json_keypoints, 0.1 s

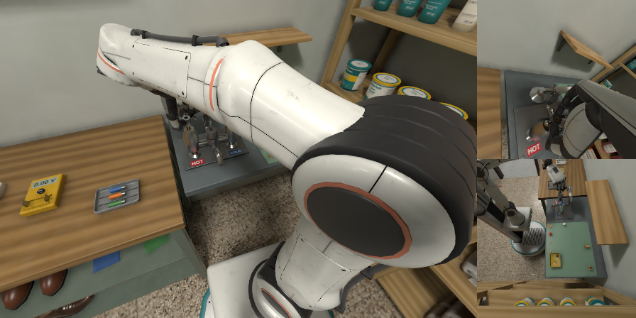R 545 137 1023, 2 -2 -100, 75 -66 3, 11, tips 25 43 155, 25 85 157, 9 64 90, -14 61 80, -31 59 73. Base. Head -17 49. Camera 16 134 1416, 63 -20 -75, -30 -96 0
{"arm": {"points": [542.8, 140.1, 1142.9, 533.7, 147.5, 1022.5, 556.8, 127.4, 1023.4], "thumb": [25.0, 43.0, 154.7], "index": [25.1, 85.4, 156.6], "middle": [8.9, 64.3, 89.6], "ring": [-14.4, 60.8, 80.4], "little": [-30.9, 58.8, 73.0]}, "base": [0.0, 0.0, 0.000], "head": [-0.300, 0.849]}

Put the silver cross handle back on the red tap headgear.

{"arm": {"points": [543.0, 140.1, 1139.3, 538.0, 144.1, 1019.0, 553.0, 130.9, 1019.6], "thumb": [25.5, 47.4, 153.4], "index": [25.7, 80.8, 154.6], "middle": [9.0, 64.2, 89.7], "ring": [-14.6, 61.1, 80.3], "little": [-30.2, 58.7, 72.3]}}
